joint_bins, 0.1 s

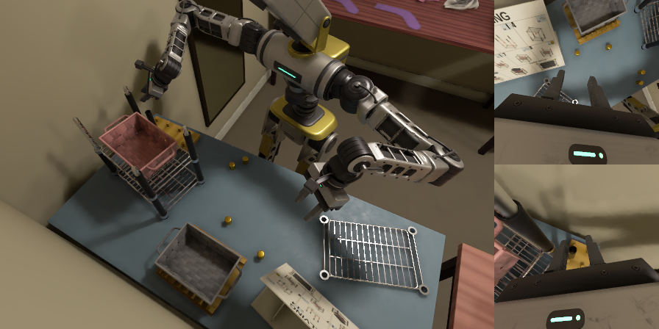R joints 110 78 -117 121 43 -89 82, 439 -455 239, 43 -59 -69, -64 -73 23, 33. L joints 68 79 -43 116 93 -91 11, 418 335 329, 38 -17 -91, -43 -91 -1, 44. Torso joints 455. Base. Camera 733 463 986, -38 -42 -82, -71 70 -2

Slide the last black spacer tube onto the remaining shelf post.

120 133 126 125 121 147 139 77 128 128 128 128 128 128 128 103 128 128 128 128
